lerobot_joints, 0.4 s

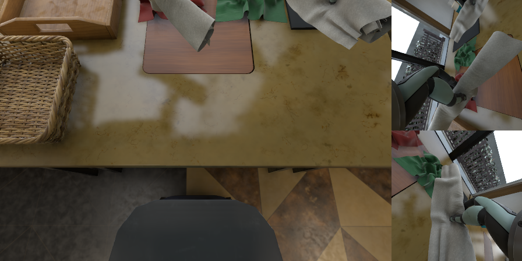R joints 76 60 -28 117 110 -153 116, 576 -262 144, -4 -25 -97, 99 -17 0, 0, tips 18 45 103, 17 60 105, 4 41 107. L joints 92 51 -42 108 95 -105 53, 596 79 167, 18 18 -97, -71 70 0, 1, tips 12 -27 105, 19 -39 105, 4 -41 105. Torso joints 94. Base. Head 0 52. Camera 239 -4 404, 31 0 -95, 0 -100 0
{"right_j1.pos": 75.9, "right_j2.pos": 60.4, "right_j3.pos": -28.5, "right_j4.pos": 116.7, "right_j5.pos": 109.7, "right_j6.pos": -153.1, "right_j7.pos": 116.2, "right_grip.pos": 0, "right_thumb_x.pos": 17.9, "right_thumb_y.pos": 45.3, "right_thumb_z.pos": 103.1, "right_index_x.pos": 17.2, "right_index_y.pos": 60.1, "right_index_z.pos": 104.8, "right_middle_x.pos": 4.5, "right_middle_y.pos": 40.7, "right_middle_z.pos": 106.7, "left_j1.pos": 91.5, "left_j2.pos": 50.9, "left_j3.pos": -41.7, "left_j4.pos": 108.4, "left_j5.pos": 95.0, "left_j6.pos": -105.1, "left_j7.pos": 53.2, "left_grip.pos": 1, "left_thumb_x.pos": 11.9, "left_thumb_y.pos": -26.5, "left_thumb_z.pos": 104.6, "left_index_x.pos": 18.7, "left_index_y.pos": -39.3, "left_index_z.pos": 104.6, "left_middle_x.pos": 3.8, "left_middle_y.pos": -40.9, "left_middle_z.pos": 105.4, "t1.pos": 93.5, "forward.pos": 0.0, "left.pos": 0.0, "turn_left.pos": 0.0, "pan.pos": 0.0, "tilt.pos": 51.5}

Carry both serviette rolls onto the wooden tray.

{"right_j1.pos": 76.4, "right_j2.pos": 60.2, "right_j3.pos": -29.1, "right_j4.pos": 116.4, "right_j5.pos": 109.8, "right_j6.pos": -153.3, "right_j7.pos": 116.5, "right_grip.pos": 0, "right_thumb_x.pos": 14.2, "right_thumb_y.pos": 53.4, "right_thumb_z.pos": 99.5, "right_index_x.pos": 17.3, "right_index_y.pos": 57.1, "right_index_z.pos": 104.5, "right_middle_x.pos": 4.1, "right_middle_y.pos": 33.3, "right_middle_z.pos": 103.4, "left_j1.pos": 91.2, "left_j2.pos": 51.1, "left_j3.pos": -41.4, "left_j4.pos": 108.3, "left_j5.pos": 95.0, "left_j6.pos": -104.8, "left_j7.pos": 52.7, "left_grip.pos": 0, "left_thumb_x.pos": 13.9, "left_thumb_y.pos": -41.5, "left_thumb_z.pos": 99.8, "left_index_x.pos": 16.9, "left_index_y.pos": -30.8, "left_index_z.pos": 100.3, "left_middle_x.pos": 4.0, "left_middle_y.pos": -35.9, "left_middle_z.pos": 102.7, "t1.pos": 93.6, "forward.pos": 18.6, "left.pos": 62.7, "turn_left.pos": -0.2, "pan.pos": -0.1, "tilt.pos": 51.5}
